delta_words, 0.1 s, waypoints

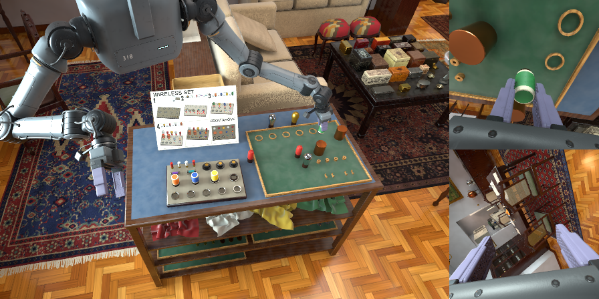R -314 735 488, 24 47 -85, 14 85 51, 94. L 502 1102 1133, 25 97 4, -17 0 98, 30. Base. Camera 2030, 0 75 66, 100 0 0

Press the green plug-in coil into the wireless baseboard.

R up 1 near 1 L up 2 tipleft 1 close 6 B499500500
